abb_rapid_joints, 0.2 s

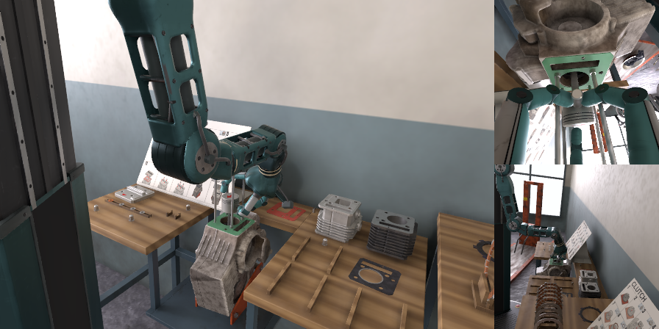R joints -50 6 85 12 -64 -145, 237 346 89, -50 25 -83, -83 -43 36, 47, tips 0 -12 135, 12 7 135, -60 35 146. Torso joints 797. Base. Camera 180 -445 485, 9 94 -32, 100 -8 4
MoveAbsJ [-50.5,6.1,85.2,11.5,-64.2,-145.3], vmax, fine, tool0;
g_MoveTo 47.1;
Set_thumb [0.0,-12.1,135.4];
Set_index [12.2,7.1,135.2];
Set_middle [-60.1,34.7,145.9];
Set_torso [796.5];
Set_base [0.0,0.0,0.0];

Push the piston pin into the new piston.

MoveAbsJ [-51.3,6.2,85.1,11.1,-64.0,-144.4], vmax, fine, tool0;
g_MoveTo 31.6;
Set_thumb [0.0,0.3,126.1];
Set_index [-4.3,-2.7,121.6];
Set_middle [-60.1,34.3,146.0];
Set_base [0.1,0.0,0.0];
